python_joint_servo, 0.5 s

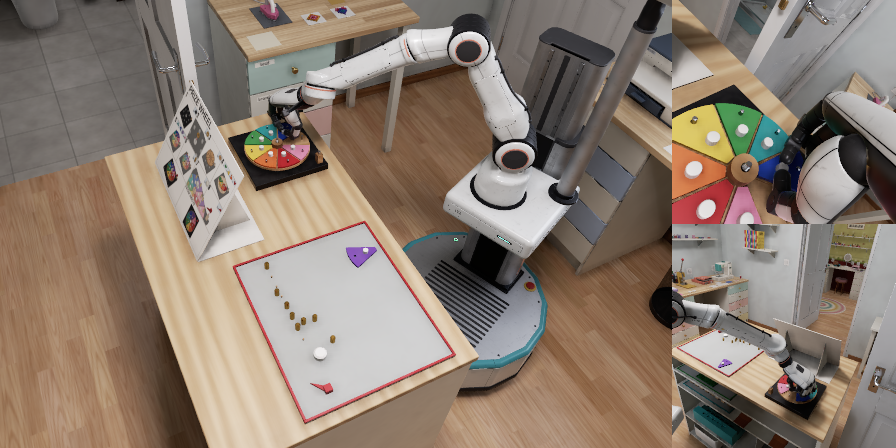R joints 59 26 97 -56 38 63, 346 -623 52, 0 -3 -100, -14 -99 3, 1, tips 24 48 154, 27 78 156, 9 64 89, -14 61 79, -31 60 72. Torso joints 464. Base. Camera 1360 394 1267, -52 -40 -75, -65 75 5
arm.servo_j([1.036, 0.461, 1.697, -0.975, 0.662, 1.108])
arm.gripper.move(0.001)
arm.move_thumb(0.024, 0.048, 0.154)
arm.move_index(0.027, 0.078, 0.156)
arm.move_middle(0.009, 0.064, 0.089)
arm.move_ring(-0.014, 0.061, 0.079)
arm.move_little(-0.031, 0.060, 0.072)
torso.move(0.464)
base.move(0.000, 0.000, 0.000)

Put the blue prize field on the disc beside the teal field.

arm.servo_j([1.032, 0.469, 1.696, -0.999, 0.668, 1.134])
arm.gripper.move(0.000)
arm.move_thumb(0.027, 0.058, 0.150)
arm.move_index(0.028, 0.069, 0.151)
